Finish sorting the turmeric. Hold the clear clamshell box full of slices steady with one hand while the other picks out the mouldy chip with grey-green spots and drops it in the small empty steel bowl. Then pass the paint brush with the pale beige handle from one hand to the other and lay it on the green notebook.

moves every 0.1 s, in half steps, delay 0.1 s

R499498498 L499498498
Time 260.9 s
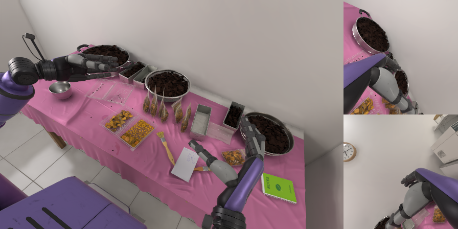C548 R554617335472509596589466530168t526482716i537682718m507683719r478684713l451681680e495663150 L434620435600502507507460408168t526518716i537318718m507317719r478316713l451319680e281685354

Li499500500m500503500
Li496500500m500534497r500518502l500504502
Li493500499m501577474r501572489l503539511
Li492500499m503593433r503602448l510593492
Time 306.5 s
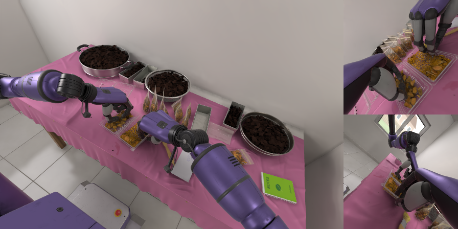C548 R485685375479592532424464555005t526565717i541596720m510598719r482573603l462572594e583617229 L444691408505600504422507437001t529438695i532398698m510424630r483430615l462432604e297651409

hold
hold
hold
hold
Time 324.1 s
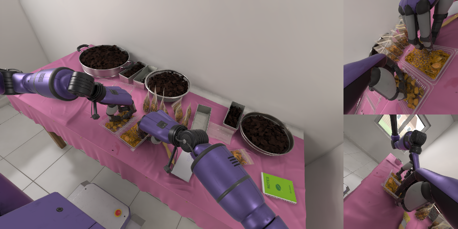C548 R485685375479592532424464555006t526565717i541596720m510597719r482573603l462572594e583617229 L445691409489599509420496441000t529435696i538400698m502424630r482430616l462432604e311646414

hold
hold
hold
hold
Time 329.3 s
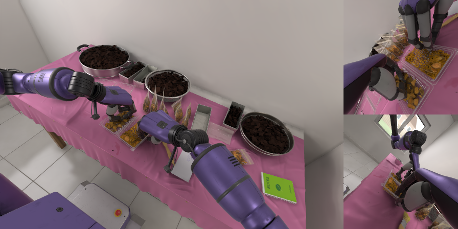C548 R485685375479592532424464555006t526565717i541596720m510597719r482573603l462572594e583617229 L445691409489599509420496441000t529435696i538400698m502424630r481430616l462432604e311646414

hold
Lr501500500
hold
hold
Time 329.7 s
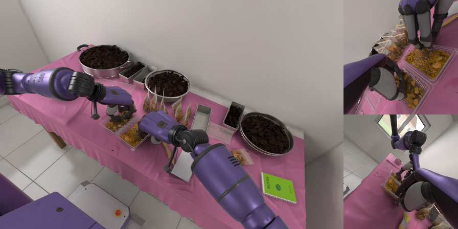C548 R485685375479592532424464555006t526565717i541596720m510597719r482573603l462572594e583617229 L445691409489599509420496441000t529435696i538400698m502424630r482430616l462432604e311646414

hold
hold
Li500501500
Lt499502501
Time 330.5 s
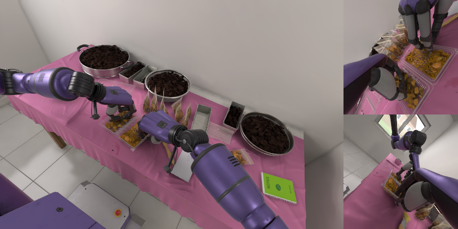C548 R485685375479592532424464555006t526565717i541596720m510597719r482573603l462572594e583617229 L445691409489599509420496441000t529436696i538400699m502424630r481430616l462432604e311646414

hold
hold
hold
hold
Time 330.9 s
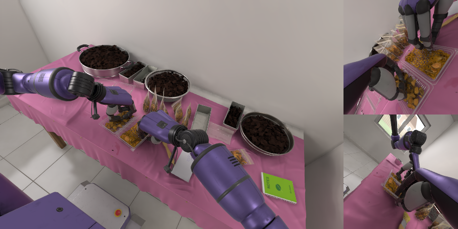C548 R485685375479592532424464555006t526565717i541596720m510597719r482573603l462572594e583617229 L445691409489599509420496441000t529436696i538400699m502424630r481430616l462432604e311646414

hold
hold
hold
hold
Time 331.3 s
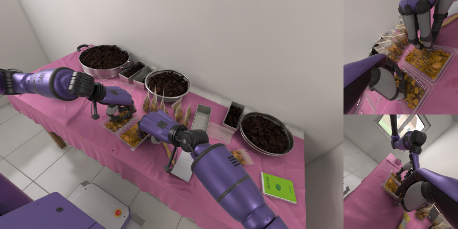C548 R485685375479592532424464555006t526565717i541596720m510597719r482573603l462572594e583617229 L445691409489599509420496441000t529436696i538400699m502424630r481430616l462432604e311646414

L499500498499500503500t501501500
L499500496496500506500
L499502498496500506500
L499500498496500506500
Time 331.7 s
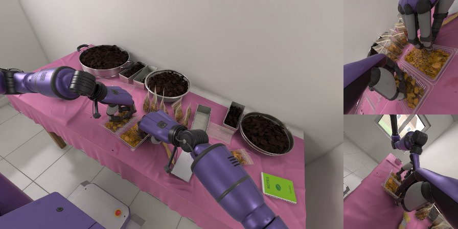C548 R485685375479592532424464555006t526565717i541596720m510597719r482573603l462572594e583617229 L444691409486599507420493441000t529436695i538400698m502424630r481430616l462432604e312646414

Lt500500501i499500500
hold
Li498500500
Lt500495500i500505500m501500500
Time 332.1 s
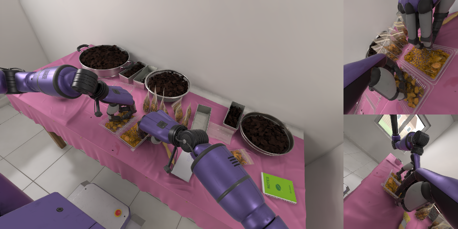C548 R485685375479592532424464555006t526565717i541596720m510597719r482573603l462572594e583617229 L444691409484599505420490441000t530436696i537400698m502424630r481430616l462432604e314645414

Li501505500
Lt500495500
Lt500500499i499500499m501499501r501500500
Lt500498498i498502498m503500498r501500497l501499498
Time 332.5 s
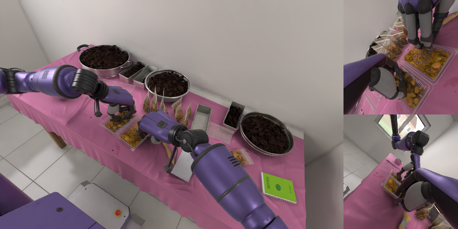C548 R485685375479592532424464555006t526565717i541596720m510597719r482573603l462572594e583617229 L444691409484599505420490441000t530432696i538403699m503424630r481430616l462432604e314645414

Li497503498m503501494r501500495l502499495
Lm503501494r500500495
Li498503499m503500494r500500495l501499496
Lm502500494r500499495l501499496
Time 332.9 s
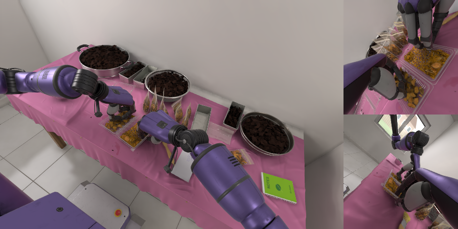C548 R485685375479592532424464555006t526565717i541596720m510597719r482573603l462572594e583617229 L444692409484599505420490441000t529433695i535403698m507425624r483430611l463431600e314645414

Li499503498m502500495r500499495l501499496
Li499503498m501499496r500499496l500499496
Lm501498497r500498497
Lr499498497
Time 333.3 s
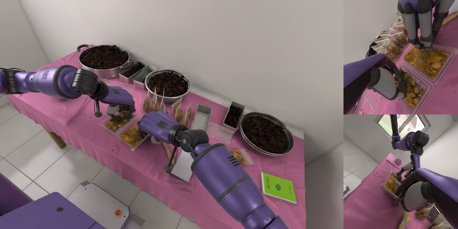C548 R485685375479592532424464555006t526565717i541596720m510597719r482573603l462572594e583617229 L444692409484599505420490441000t529433695i533402698m510424617r483429605l462429594e314645414

Lt500497499
Li500504498m501500500
hold
hold
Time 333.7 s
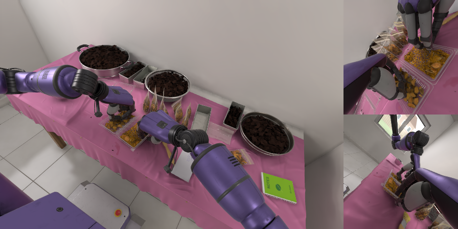C548 R485685375479592532424464555006t526565717i541596720m510597719r482573603l462572594e583617229 L444692409484599505420490441000t528433695i532402698m511423616r482428603l462429594e314645414

hold
hold
hold
hold
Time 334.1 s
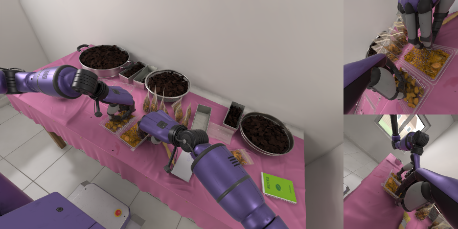C548 R485685375479592532424464555006t526565717i541596720m510597719r482573603l462572594e583617229 L444692409484599505420490441000t528433695i532402698m511423616r482428603l462429594e314645414

L499498498
L499496498
L499492498
L499488498
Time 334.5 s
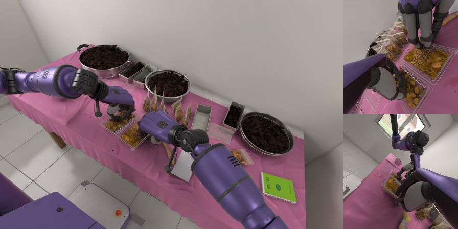C548 R485685375479592532424464555006t526565717i541596720m510597719r482573603l462572594e583617229 L444691409484599505420490441000t528433695i532403698m511423616r482428603l462429594e314645414

L499486498
L499486498
L499484498
L499482498
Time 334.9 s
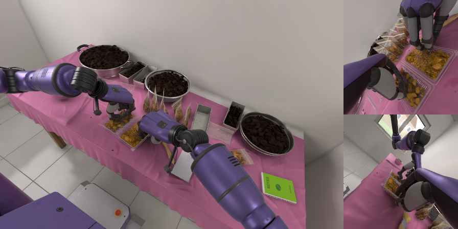C548 R485685375479592532424464555006t526565717i541596720m510597719r482573603l462572594e583617229 L444689409484599505420490441000t528433695i532403698m511423616r482428603l462429594e315644415

L499480498
L499480498
L499480498
L499482498
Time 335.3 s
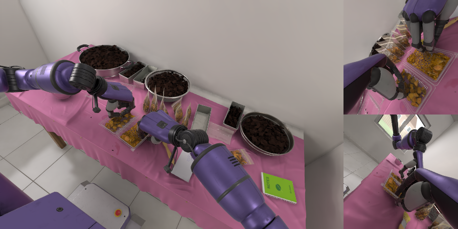C548 R485685375479592532424464555006t526565717i541596720m510597719r482573603l462572594e583617229 L444685409484599505420490441000t528433695i532403698m511423616r482428603l462429594e316643416

hold
hold
hold
L499498498
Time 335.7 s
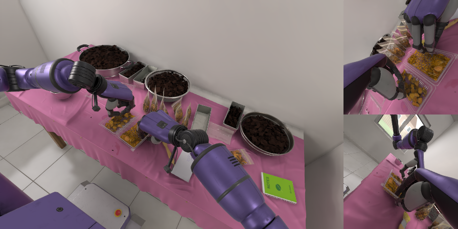C548 R485685375479592532424464555006t526565717i541596720m510597719r482573603l462572594e583617229 L444683409484599505420490441000t528433695i532403698m511423616r482428603l462429594e316642416

hold
hold
hold
hold
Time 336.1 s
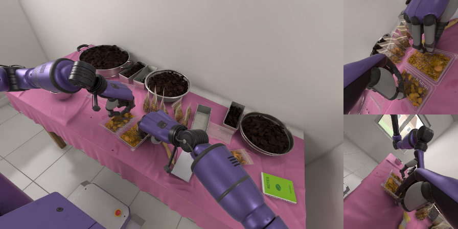C548 R485685375479592532424464555006t526565717i541596720m510597719r482573603l462572594e583617229 L444683409484599505420490441000t528433695i532403698m511423616r482428603l462429594e317642416

hold
hold
hold
hold
